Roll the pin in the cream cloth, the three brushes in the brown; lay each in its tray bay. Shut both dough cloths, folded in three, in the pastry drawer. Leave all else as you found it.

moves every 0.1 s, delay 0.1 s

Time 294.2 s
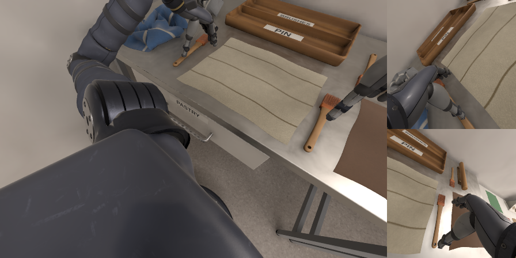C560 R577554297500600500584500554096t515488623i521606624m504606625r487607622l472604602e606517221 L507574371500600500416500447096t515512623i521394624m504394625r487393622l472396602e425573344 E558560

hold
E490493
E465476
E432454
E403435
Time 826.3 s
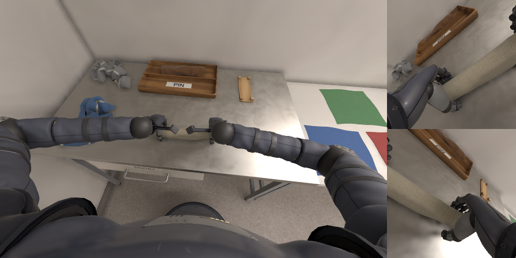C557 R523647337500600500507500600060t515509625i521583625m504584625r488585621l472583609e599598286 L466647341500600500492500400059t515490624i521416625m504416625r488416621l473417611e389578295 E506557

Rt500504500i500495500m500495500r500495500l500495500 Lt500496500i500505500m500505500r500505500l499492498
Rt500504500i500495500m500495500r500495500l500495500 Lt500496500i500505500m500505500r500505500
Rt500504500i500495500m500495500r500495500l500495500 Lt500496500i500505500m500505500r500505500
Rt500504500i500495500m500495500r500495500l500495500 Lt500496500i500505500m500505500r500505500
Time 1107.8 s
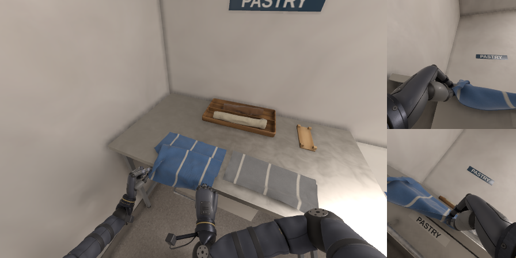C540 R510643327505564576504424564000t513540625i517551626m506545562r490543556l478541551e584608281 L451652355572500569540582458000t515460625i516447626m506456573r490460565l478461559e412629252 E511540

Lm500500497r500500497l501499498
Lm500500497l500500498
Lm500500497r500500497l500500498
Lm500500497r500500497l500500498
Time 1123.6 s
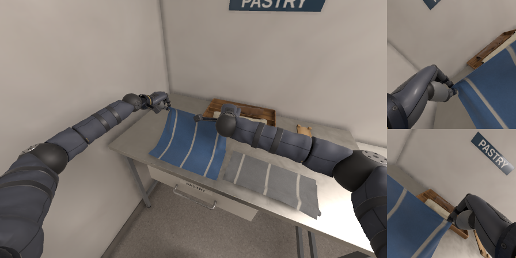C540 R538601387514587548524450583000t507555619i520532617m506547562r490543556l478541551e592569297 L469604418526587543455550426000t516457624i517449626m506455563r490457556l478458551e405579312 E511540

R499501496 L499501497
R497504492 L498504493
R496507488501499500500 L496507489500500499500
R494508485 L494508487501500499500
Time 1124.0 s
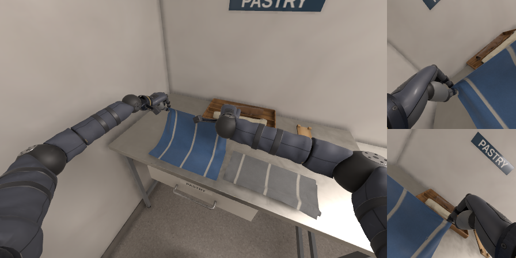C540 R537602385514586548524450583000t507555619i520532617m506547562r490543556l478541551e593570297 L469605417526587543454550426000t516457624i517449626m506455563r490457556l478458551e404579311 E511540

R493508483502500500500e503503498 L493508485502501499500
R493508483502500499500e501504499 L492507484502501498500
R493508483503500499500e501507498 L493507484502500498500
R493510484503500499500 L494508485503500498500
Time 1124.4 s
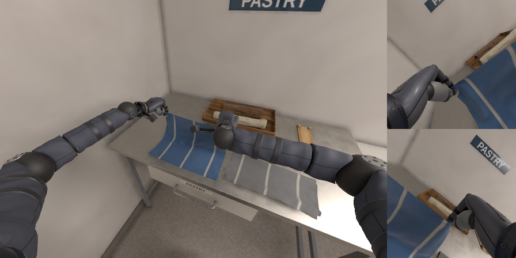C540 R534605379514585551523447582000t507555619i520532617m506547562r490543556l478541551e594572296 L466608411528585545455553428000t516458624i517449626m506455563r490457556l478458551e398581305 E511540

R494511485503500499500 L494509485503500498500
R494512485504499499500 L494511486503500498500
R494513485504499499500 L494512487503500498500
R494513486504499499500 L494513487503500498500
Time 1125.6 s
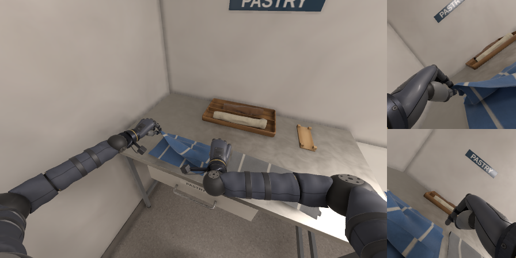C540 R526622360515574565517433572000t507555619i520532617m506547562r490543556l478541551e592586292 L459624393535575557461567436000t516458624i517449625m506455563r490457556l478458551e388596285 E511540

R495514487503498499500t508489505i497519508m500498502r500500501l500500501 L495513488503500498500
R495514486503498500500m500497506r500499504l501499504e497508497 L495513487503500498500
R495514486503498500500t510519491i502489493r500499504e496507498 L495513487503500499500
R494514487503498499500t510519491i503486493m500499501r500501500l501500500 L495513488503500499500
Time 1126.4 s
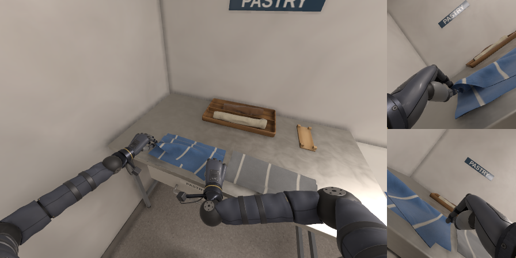C540 R521635349512567573512426566000t508551621i519539621m506546564r490543557l479541552e589595289 L454635383539567563465574442000t516458624i517449625m506455563r490457556l478458551e388605271 E511540

R495510489t506497501i500507502m500498506r500499505l500499504 L496509490498500501500
R497507493498500500500i501506502m500499504r500500503l500499502 L497506493
R499504496m500500501 L499503496
R500501499t505497502r500500499 L500501499
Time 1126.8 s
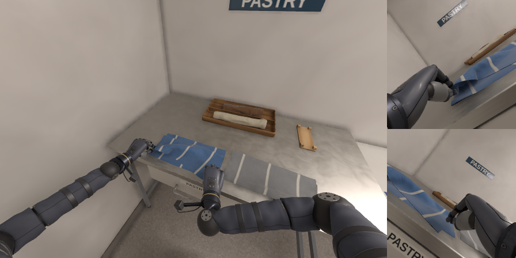C540 R519639344512569571512428568000t508549621i519541621m506543569r490541562l478540556e587599287 L452639378538569561464572441000t516458624i517449625m506455563r490457556l478458551e387605268 E511540

Rt504497502m500500499
Ri501507503
hold
Rt503497501
R500499500i501506503
R500495500498499501500l501501499e502494503 L499499498
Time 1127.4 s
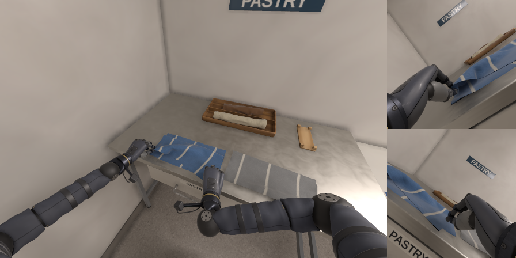C540 R519640344512569571512428568000t509549621i520543622m506544568r490541561l478540555e587599287 L452639378538569561464572441000t516458624i517449625m506455563r490457556l478458551e387605268 E511540

R500490501495499501500e505489505 L498498496
R500486502493499501500t502497501 L497497494
R499483503491498501500i501503501 L497497493500500501500
R499483503490498501500 L497498493
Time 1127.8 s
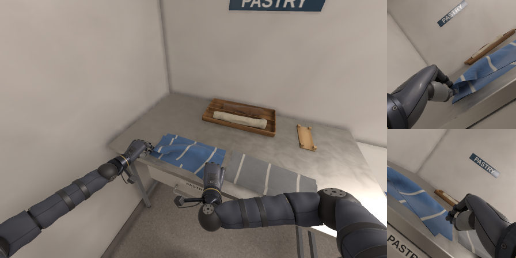C540 R519635345510575565512434574000t509549621i521545623m506544568r490541561l479541555e589595288 L451639376538569561464572441000t516458624i517449625m506455563r490457556l478458551e386605266 E511540

R499484504490498502500 L497498493
R498487505488498502500 L497500494
R497488506486498502500e502483507 L497500495
R496489506485498502500 L497500495
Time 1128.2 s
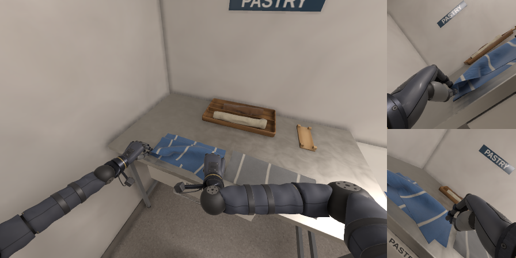C540 R518629346506586551511448585000t509548621i521546623m506544568r490541561l479541555e592590290 L449638373537570561463572441000t516458624i517449625m506455563r490457556l478458551e384604263 E511540

R495489506485498502500 L498501495
R496493505488499501500 L498502496
R497495504491499501500 L499501498
R498497503
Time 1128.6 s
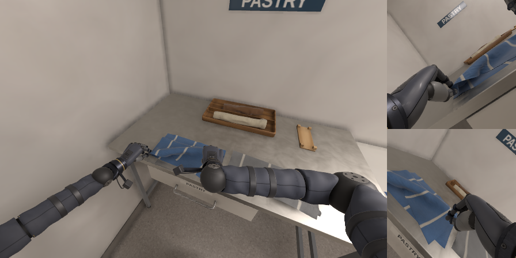C540 R516626348503594533510467594000t509548621i521546623m506544568r490541561l479541555e592584293 L448639371537570561463572441000t516458624i517449625m506455563r490457556l478458551e383604261 E511540

L500500500
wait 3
Rt501496502i501503502m500500501
Rt499485504i500514505m500499511r500499502l501499501
Rt499471505i502535505m498509535r499498525l503494511
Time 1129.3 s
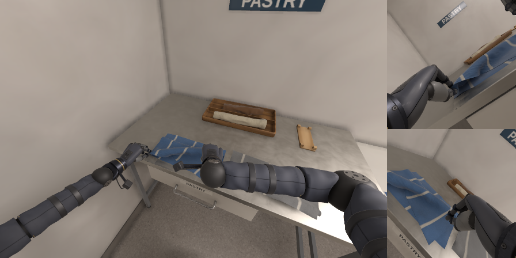C540 R516625348503595531509469595000t509547622i521547624m506543568r490541561l479541555e592583293 L448639371538570561463572441000t516458624i517449625m506455563r490457556l478458551e383604261 E511540

Rt501453502i502551500m498536552r497522555l500503538
Rt503456498i501541498m498561543r496552557l495535551
Rt505469496m499554521r498561534l490564536
Rt504484496i499513496r500542508l494556511
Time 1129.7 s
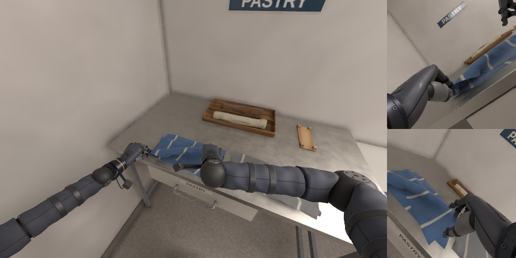C540 R516625348503595531509469595067t510503626i524594628m504575622r488559615l479543594e592583293 L448639371537570561463572441000t516458624i517449625m506455563r490457556l478458551e383604261 E511540

Rt502493498m500510499r501518499l497532494
Rr500511498l500512494
Rt501499500i499501500
Ri499500500
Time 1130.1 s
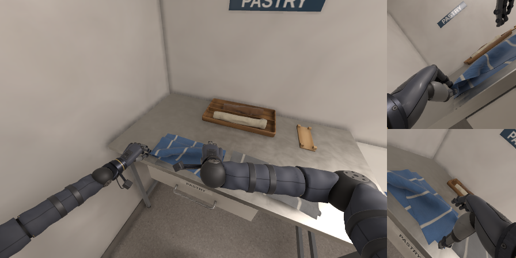C540 R516625348503595531509469595096t514487623i523606624m504606625r488603623l473599605e592583293 L448639371537570561463572441000t516458624i517449625m506455563r490457556l478458551e383604261 E511540

hold
Rt501501500i499500500
R500501499499501499500t500508502i499489501m500492500r500492500l500493504
R499503497499502498500t500513501i499484501m500488500r500488500l500489505
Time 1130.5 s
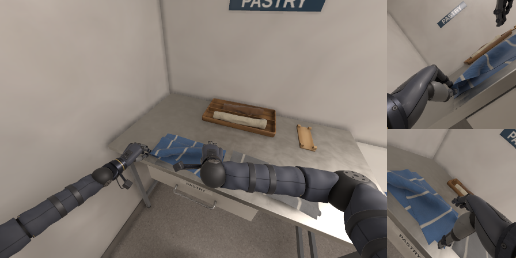C540 R516625348503595531510469595096t515488623i521606624m504606625r487607622l473601604e592583293 L448639371537570561463572441000t516458624i517449625m506455563r490457556l478458551e383604261 E511540

R497504495498503498500t500516501i500486501m500488500r500488500l500489505
R496506492497504497500t500513500i500488500m500488500r500488500l500488502 L500499501
R496508491497505495500t500512500i500488500m500488500r500488500l500488500 L501499501
R496509490497505495500t500512500i500489500m500488500r500488500l500490500
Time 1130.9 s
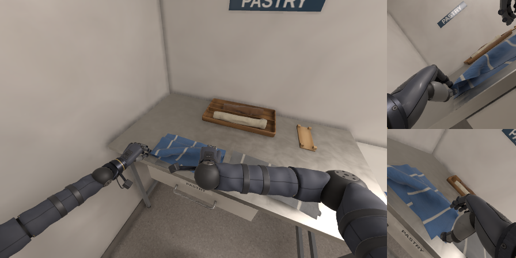C540 R515628345508596527513472595068t515505624i521586626m504590625r487590622l473584610e588584294 L448639372537570561463572441000t516458624i517449625m506455563r490457556l478458551e383604261 E511540

R496508490497505495500t500512500i500488500m500488500r500488500l499497500 L501499501
R496508490497505495500t500511500i500495500m500488500r500488500l500495500
R496508491496505495500t500503500i500495500m500495500r500495500l500496500e484502504
R496508491496505495500t500502500m500495500r500496500e484502504 L500500500
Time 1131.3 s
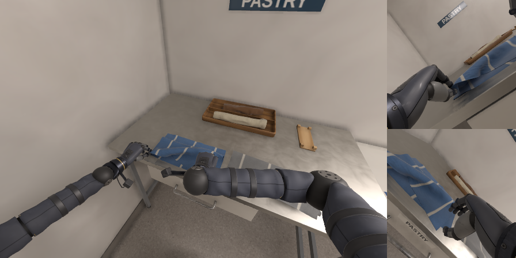C540 R513631341518596522519475595040t515519624i521574626m504575625r487575622l473576609e581587296 L449638372537570561463572441000t516458624i517449625m506455563r490457556l478458551e383604262 E511540

R496508491497505495500m500499500r500498500e484503503 L501500501
R495508490497505496500t501510498i500495499m500497499 L501499501
R496507491497505496500t500501500i500499500m500499500 L501499501
R498506493497504496500t501508499i500495499m500497500
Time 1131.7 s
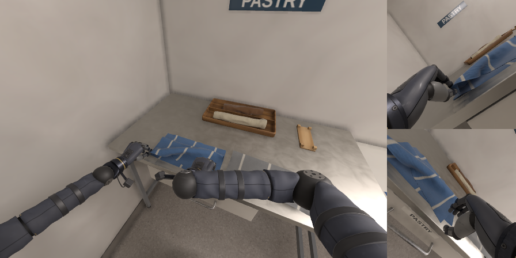C540 R512635337526595515524478595032t515524624i521570625m504572625r487573622l473574609e574588297 L449638372537570561463572441000t516458624i517449625m506455563r490457556l478458551e384604262 E511540

R498504496t500497501i500502501m500500501
R499502498500501499500i500502500
Rm500501500
hold
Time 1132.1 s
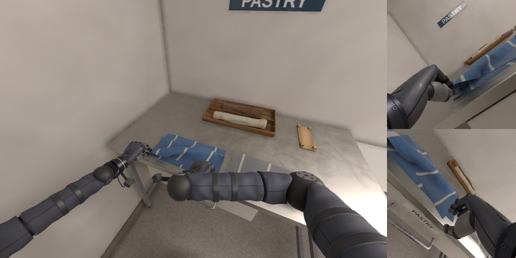C540 R511636335529595513527479594034t515523624i521571625m504571626r487573622l473574609e571590297 L449638373537570561463572441000t516458624i517449625m506455563r490457556l478458551e384604262 E511540

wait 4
R500501500
R500503500
R500506500 L501500501500500499500
R501508500
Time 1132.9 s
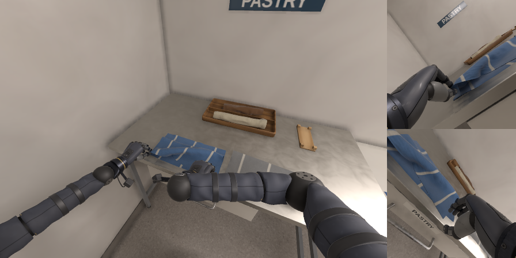C540 R511637335529595513527479594035t515522624i521572625m504572625r487573622l473574609e571590297 L449638373538570561463572441000t516458624i517449625m506455563r490457556l478458551e384604262 E511540

R500509500 L501499501
R500508500500500501500 L501499501
R500508499 L501499501
R501508500 L500500501
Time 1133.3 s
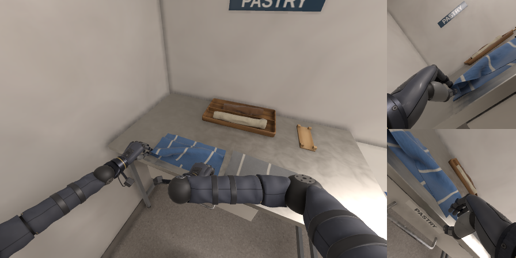C540 R511641335528595513527479594035t515522624i521572625m504572625r487573622l473574609e571592296 L450638373538569561464572441000t516458624i517449625m506455563r490457556l478458551e384604263 E511540

R501506500 L500500501
R500505500
hold
hold
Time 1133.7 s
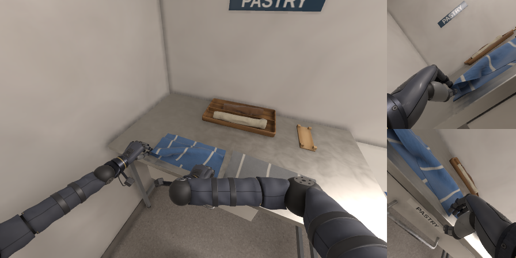C540 R511644335529595513527479594035t515522624i521572625m504572625r487573622l473574609e571593295 L450638374538569561464572441000t516458624i517449625m506455563r490457556l478458551e384604263 E511540

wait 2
R500501500
hold
R500502500
hold
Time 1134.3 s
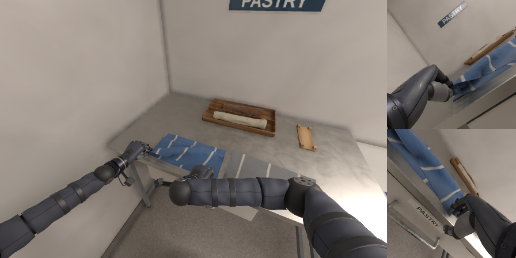C540 R511644335528595513527479594035t515522624i521572625m504572625r487573622l473574609e571593295 L450638373538569561464572441000t516458624i517449625m506455563r490457556l478458551e384604263 E511540

R500502499
hold
R501502500
hold
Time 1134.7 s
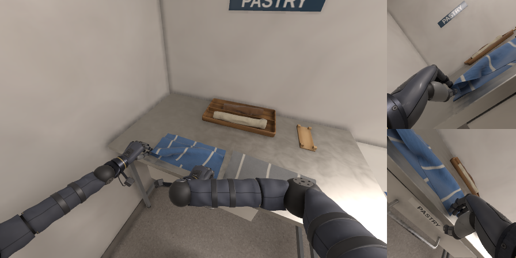C540 R511645335528595513527479594035t515522624i521572625m504572625r487573622l473574609e570594295 L450638374538569561464572441000t516458624i517449625m506455563r490457556l478458551e384604263 E511540

R501502500
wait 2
R502502500i501500501
R504502499
R507502498
R508502497
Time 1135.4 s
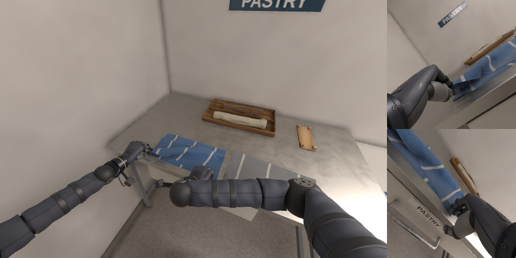C540 R512645335528595514527479594035t515522624i521572626m504572625r487573622l473574609e571594295 L450638374538569561464572441000t516458624i517449625m506455563r490457556l478458551e384604263 E511540

R508502497
R508502497
R507503497
R507502497i499499499
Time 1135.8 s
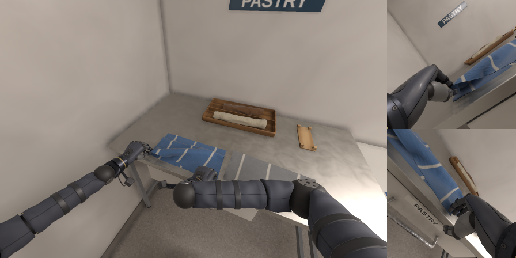C540 R514645334528595514527479594036t515522624i522573626m504572625r487573622l473574609e574594294 L450638374538569561464572441000t516458624i517449625m506455563r490457556l478458551e384604263 E511540

R508502497
R507502498
R507502498i500499500
R507502497
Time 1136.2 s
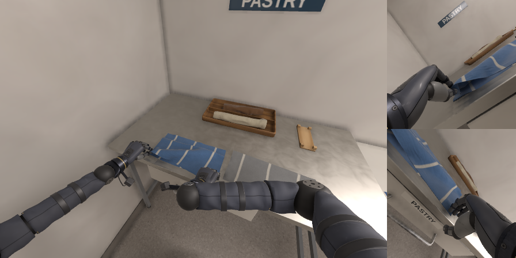C540 R517645333528595513527479594035t515522624i521572625m504572625r487573622l473574609e576594294 L450638374538569561464572441000t516458624i517449625m506455563r490457556l478458551e384604263 E511540

R507503497
R507503497
R507503497i500498500
R508503497
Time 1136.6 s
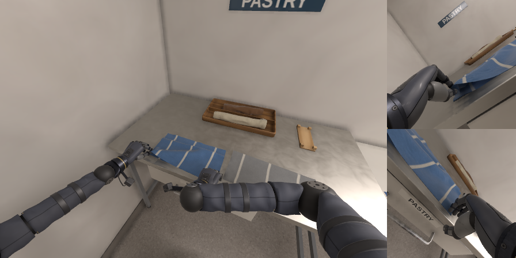C540 R519645332528595514527479594036t515522624i521573625m504572625r487573622l473574609e579594293 L450638374538569561464572441000t516458624i517449625m506455563r490457556l478458551e384604263 E511540

R507503498
hold
R502503499i499498500
hold
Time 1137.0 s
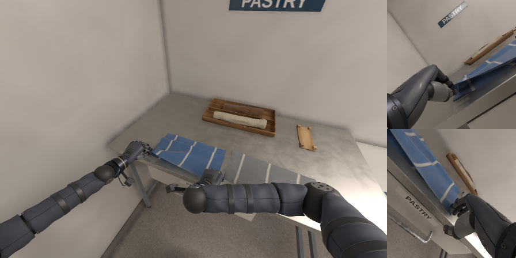C540 R521645331528595514527478594035t515522624i521572625m504572625r487573622l473574609e581594292 L450638374538569561464572441000t516458624i517449625m506455563r490457556l478458551e384604263 E511540

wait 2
Ri500498500
R501503497
R499503495
R499503494
R498503493i501496500
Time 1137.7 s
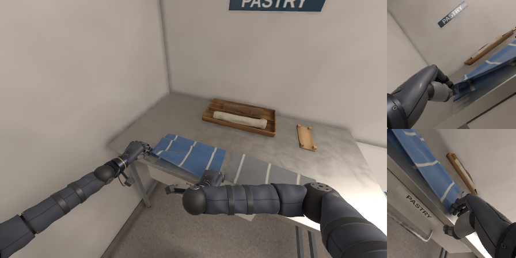C540 R521645330528595514527478594036t515522624i520574626m504572625r487573622l473574609e580595292 L450638374538569561464572441000t516458624i517449625m506455563r490457556l478458551e384604263 E511540

R498503493
R498503493i501495499
R497503493i501494499
R497503493i500494499
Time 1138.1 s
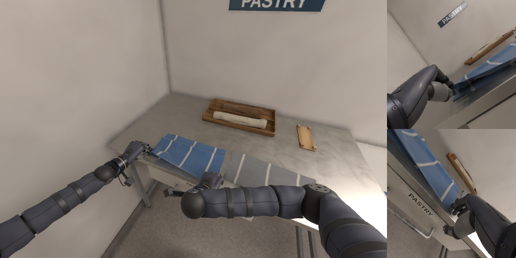C540 R520645328528595514527478594036t515522624i521574626m504572625r487573622l473574609e580595292 L450638374538569561464572441000t516458624i517449625m506455563r490457556l478458551e384604263 E511540

Ri500494499
hold
Ri500494499
Ri500494499
hold
Ri500494499
R501502498i500494499
R500500499
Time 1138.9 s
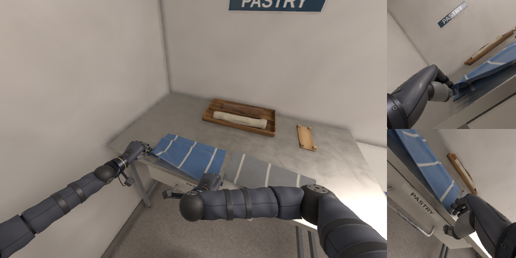C540 R519645327528595514527478594035t515522624i521572625m504572625r487573622l473574609e579596292 L450638374538569561464572441000t516458624i517449625m506455563r490457556l478458551e384604263 E511540

R500497500
R499494500
R498492501i500503501
R498494501501498501500i500505501
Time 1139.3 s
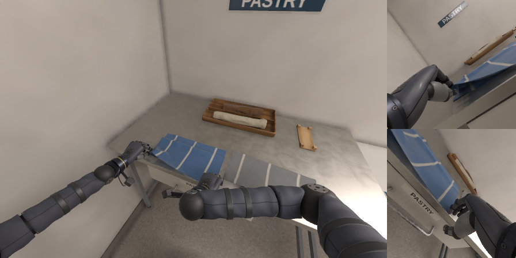C540 R519643326528595513527479594033t515522624i521567624m504572625r487573622l473574609e579596292 L450638373538569561464572441000t516458624i517449625m506455563r490457556l478458551e384604263 E511540

R499497502504497501500
R500500505507496501500
R501502507509495502500
R502503507509495502500
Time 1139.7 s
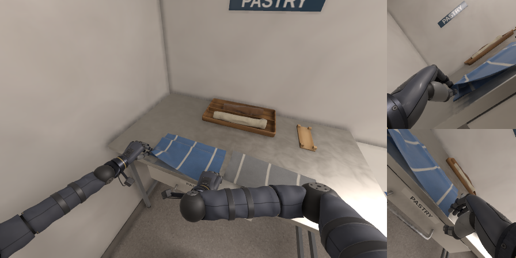C540 R518642328527594519523474594035t515521624i521571625m504572625r487573622l473574609e580595292 L450638374538569561464572441000t516458624i517449625m506455563r490457556l478458551e384604263 E511540

R502504506508496501500
R501505504505498501500
R500507502
R500507501e499500500
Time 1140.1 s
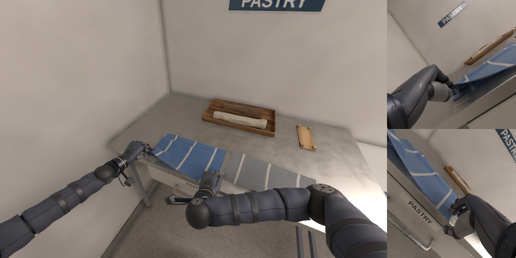C540 R519644331523592531519464592035t515521624i521572625m504572625r487573622l473574609e583595291 L450638374538569561464572441000t516458624i517449625m506455563r490457556l478458551e384604263 E511540

R500506501
hold
hold
hold
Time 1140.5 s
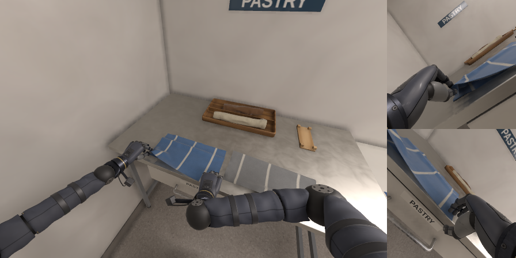C540 R519646331523592531519464591035t515521624i521572625m504572625r487573622l473574609e582595291 L450638374538569561464572441000t516458624i517449625m506455563r490457556l478458551e384604263 E511540

hold
R500501500
R500502500
hold
R500503499
hold
R500502500
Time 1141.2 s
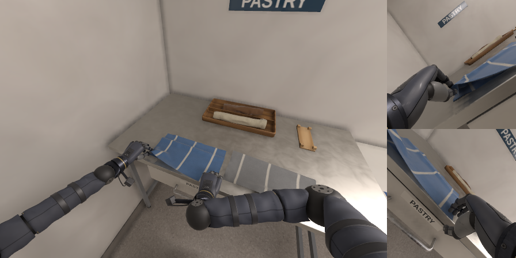C540 R519646331523592532519464591036t515521624i521572625m504572625r487573622l473574609e582596291 L450638374538569561464572441000t516458624i517449625m506455563r490457556l478458551e384604263 E511540

hold
hold
R500502499502499500500
R500503497505499499500i500498500
R499503496506499499500
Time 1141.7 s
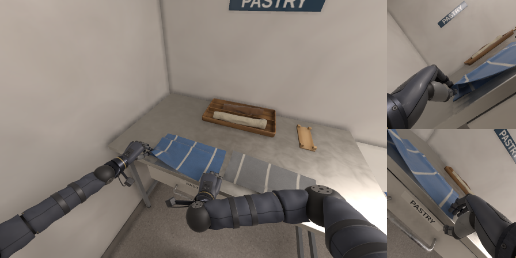C540 R518646331523591535518461590036t515521624i521573625m504572625r487573622l473574609e582596291 L450638374538569561464572441000t516458624i517449625m506455563r490457556l478458551e384604263 E511540

R499503495506499499500
R499503495506499499500i501497500
R499502496506499499500
R499502496506499499500
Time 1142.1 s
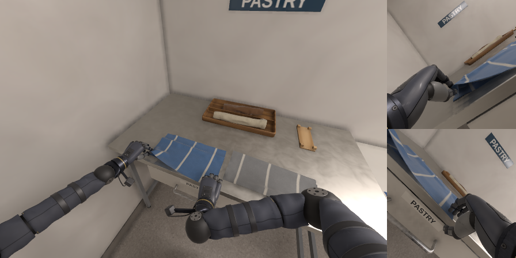C540 R518647330524587543516452586036t515522624i521573626m504572625r487573622l473574609e581598290 L450638374538569561464572441000t516458624i517449625m506455563r490457556l478458551e384604263 E511540

R499503496506499499500
R499503495505499499500
R499502495505499499500i499497499
R499502496506499499500
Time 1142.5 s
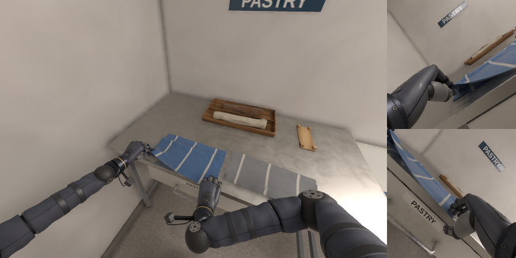C540 R517648328524582551514445582036t515522624i522573626m504572625r487573622l473574609e580599290 L450638374538569561464572441000t516458624i517449625m506455563r490457556l478458551e384604263 E511540

R499502497506499499500
R499502497504499499500
R499501498502500500500
hold
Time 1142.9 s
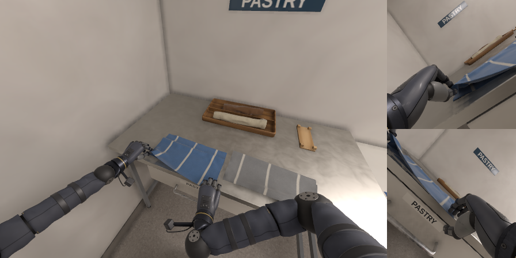C540 R517648327524578558512439578035t515522624i521571625m504572625r487573622l473574609e578601289 L450638374538569561464572441000t516458624i517449625m506455563r490457556l478458551e384604263 E511540

hold
Ri500499500
hold
R501498500
R501496501e504503497
R501495503i500500501e505505495
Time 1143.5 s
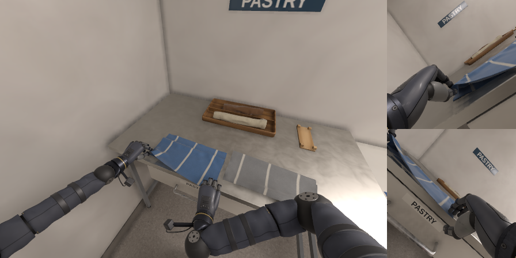C540 R517647327524578558513438578035t515522624i521571625m504572625r487573622l473574609e578601289 L450638374538569561464572441000t516458624i517449625m506455563r490457556l478458551e384604263 E511540

R502495503i500501500e505504496
R503496505e505503496
R503499507e505503496
R503500507e505504495
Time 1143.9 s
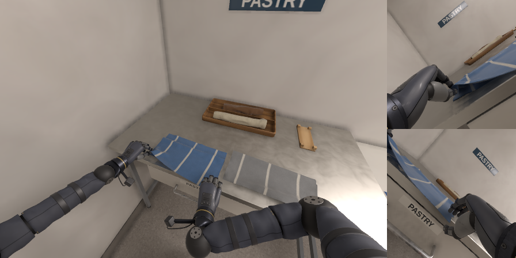C540 R518646329524578558513439578035t515522624i521571625m504572625r487573622l473574609e581603287 L450638374538569561464572441000t516458624i517449625m506455563r490457556l478458551e384604263 E511540

R503501506e505504495
R503502505e504505495
R502504504e503506494
R501505502e501508493
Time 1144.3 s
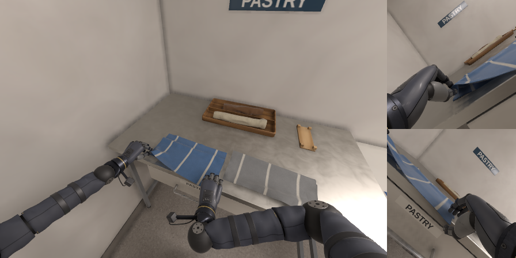C540 R519646332524578558513439578035t515522624i521571625m504572625r487573622l473574609e582604285 L450638373538569561464572441000t516458624i517449625m506455563r490457556l478458551e384604263 E511540

R500504501e501507493
R500503500
hold
hold
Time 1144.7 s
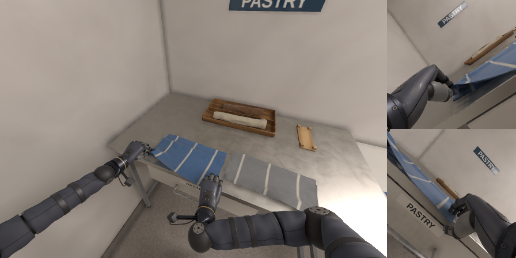C540 R519648332524578558513438578035t515522624i521572625m504572625r487573622l473574609e583607282 L450638374538569561464572441000t516458624i517449625m506455563r490457556l478458551e384604263 E511540

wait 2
R501502500
hold
R500502500i501499501
R500503500
hold
Ri500498500
hold
Ri500497499
Rm500498499
hold
R500503499
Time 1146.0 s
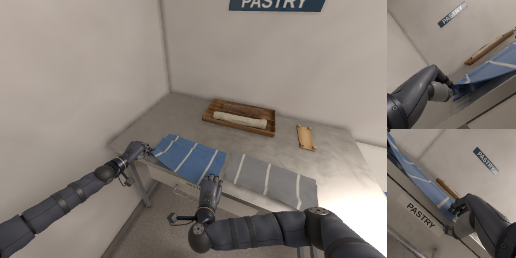C540 R519648332524578558513438577037t515522624i521573626m504573625r487573622l473574609e583607282 L450638374538569561464572441000t516458624i517449625m506455563r490457556l478458551e384604263 E511540

R499503497i500496500m500497500
R499503496
R498503495i499495499
R498503495
